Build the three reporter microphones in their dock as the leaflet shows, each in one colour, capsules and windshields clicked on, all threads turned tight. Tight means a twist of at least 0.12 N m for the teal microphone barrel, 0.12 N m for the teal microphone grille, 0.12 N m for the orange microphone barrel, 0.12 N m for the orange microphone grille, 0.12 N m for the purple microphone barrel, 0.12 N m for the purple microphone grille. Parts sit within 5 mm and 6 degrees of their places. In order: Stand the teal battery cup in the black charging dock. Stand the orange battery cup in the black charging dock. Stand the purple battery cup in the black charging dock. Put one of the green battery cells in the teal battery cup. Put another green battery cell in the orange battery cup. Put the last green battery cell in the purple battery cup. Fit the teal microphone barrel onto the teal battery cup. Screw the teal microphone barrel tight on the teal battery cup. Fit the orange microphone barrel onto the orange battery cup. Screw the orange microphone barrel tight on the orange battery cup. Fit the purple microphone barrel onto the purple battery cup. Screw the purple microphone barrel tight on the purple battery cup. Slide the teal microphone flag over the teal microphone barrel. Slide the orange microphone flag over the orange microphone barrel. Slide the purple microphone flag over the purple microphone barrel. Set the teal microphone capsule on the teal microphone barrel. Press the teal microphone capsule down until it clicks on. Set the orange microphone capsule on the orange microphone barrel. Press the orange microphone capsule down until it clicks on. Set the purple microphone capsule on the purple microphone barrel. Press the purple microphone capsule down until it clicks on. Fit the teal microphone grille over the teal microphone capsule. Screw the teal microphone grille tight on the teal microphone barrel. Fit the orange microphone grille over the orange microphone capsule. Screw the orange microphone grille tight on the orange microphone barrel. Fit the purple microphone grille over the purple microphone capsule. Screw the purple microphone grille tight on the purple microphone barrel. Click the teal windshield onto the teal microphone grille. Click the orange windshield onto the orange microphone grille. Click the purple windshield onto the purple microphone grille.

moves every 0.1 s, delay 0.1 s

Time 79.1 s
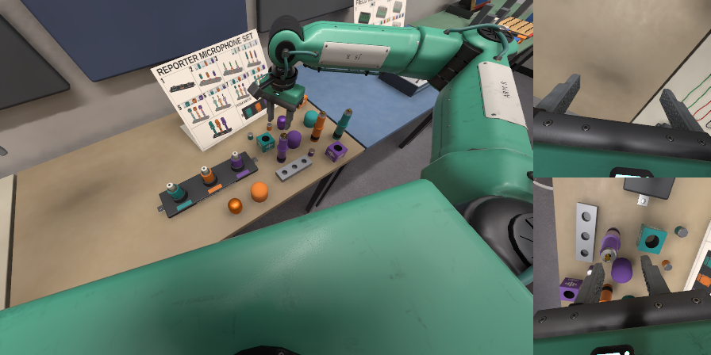C560 R518600359499600500414499551050e610550343 L362571292500600500443500418110e342550208

R550500519500488500500
R550500519500488500500
R550499518500488499500e530501476
R550499518500488499500e527498476
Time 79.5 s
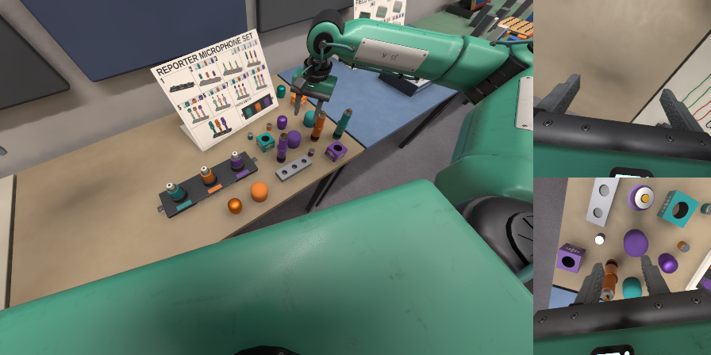C560 R540601368500600500406500534050e626552332 L362571292500600500443500418110e342550208

R550499519500487500500
R550500519500487500500
R549502518500488500500
R545504517500489500500
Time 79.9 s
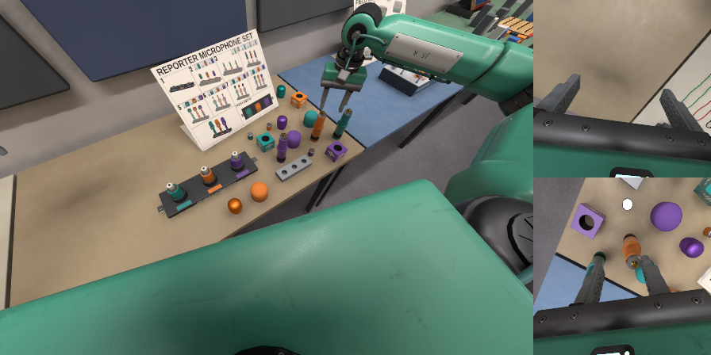C560 R562601377500600500401500516050e636553322 L362571292500600500443500418110e342550208

R540505515501490500500
R529504511501493500500
R517502506500496499500
R507500502500498499500
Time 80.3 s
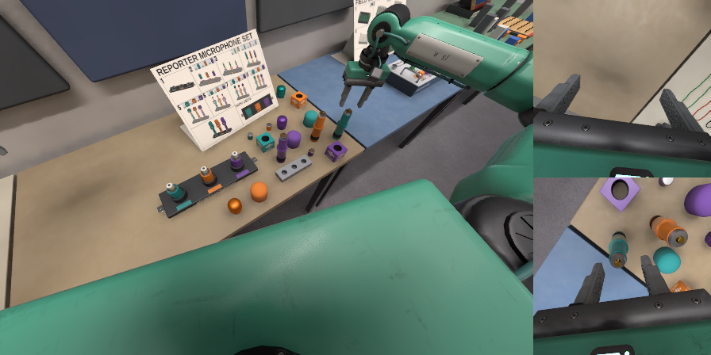C560 R574603382499600500400499505050e640554317 L362571292500600500443500418110e342550208

hold
R500499499
hold
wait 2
R499499499
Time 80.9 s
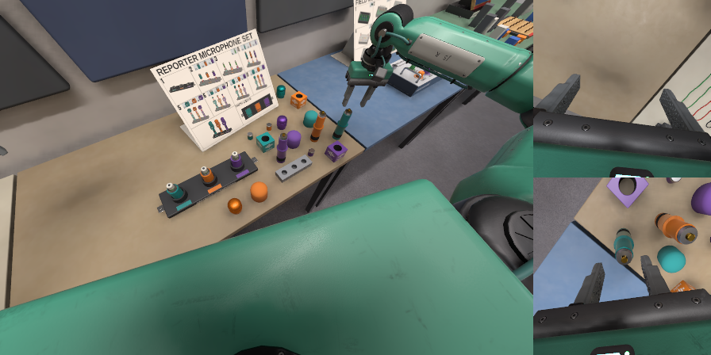C560 R575603383500600500400500504050e640554317 L362571292500600499443500418110e342550208

hold
R499499499
hold
hold
hold
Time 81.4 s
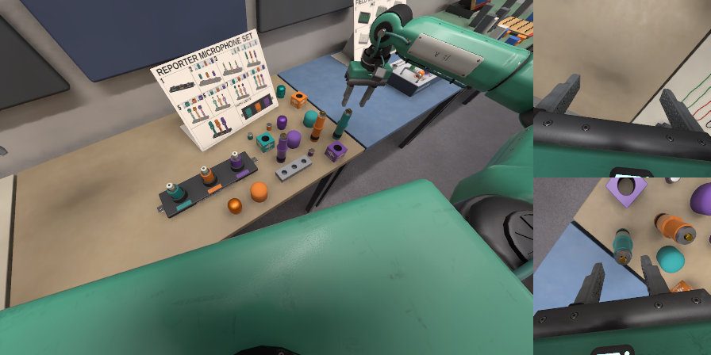C560 R575603383500600500400500504050e640554317 L362571292500600500443500418110e342550208

R501506501
R501512503
R500517502
R500520500e500501501
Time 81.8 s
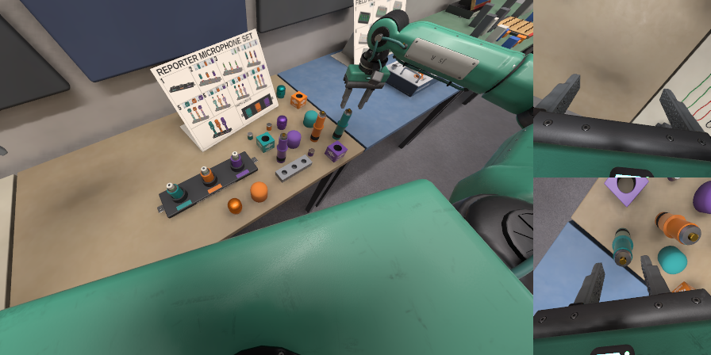C560 R575608384500600500400500504050e640555317 L362571292500600500443500418110e342550208

R501520499
R501520499
R500521499
R500519499
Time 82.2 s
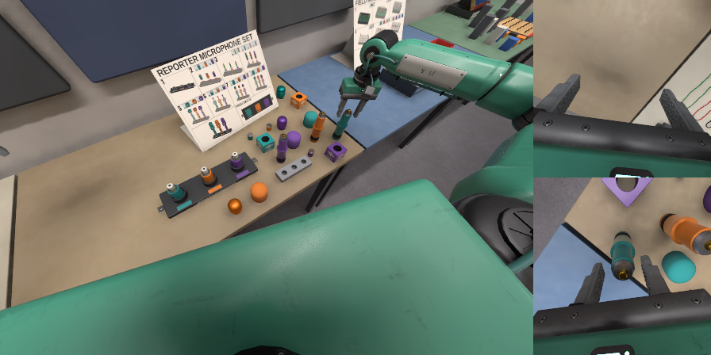C560 R575619384500600500400500504050e640557317 L362571292500600499443500418110e342551208

R500513499
R501507499
R501502499
hold
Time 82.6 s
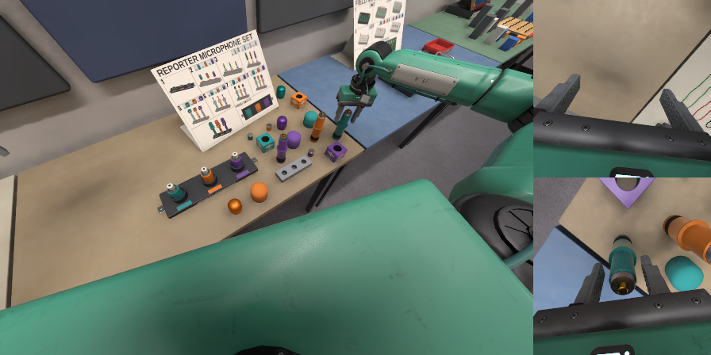C560 R575622384500600500400500504050e640558317 L362571292500600500443500418110e342551208

R500499499501500500469
hold
hold
hold
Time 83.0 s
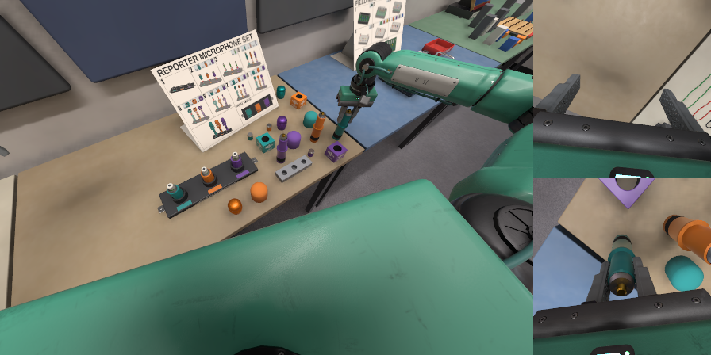C560 R575622384500600501400500504029e640558317 L362571292500600500443500418110e342551208

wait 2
R500490498
R498479497500499500500
R491467490500497500500
R483460482500494500500
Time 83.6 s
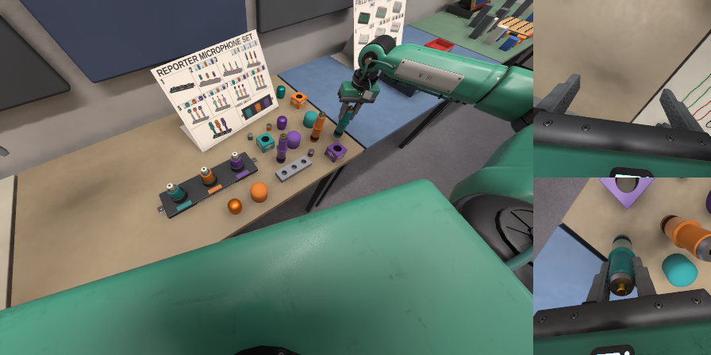C560 R573614382500600501400500502029e640557317 L362571292500600499443500418110e342550208

R475463475500492500500
R469472470499490500500
R464482467499488500500e491492510
R462489466500487500500
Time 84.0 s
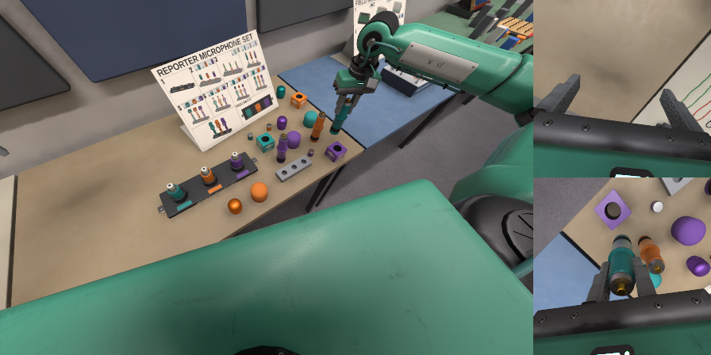C560 R560602370500600500401500487029e638553319 L362571292500600499443500418110e342550208

R460492466500486501500
R459493466499487501500
R459493467499487500500
R458492468500487500500
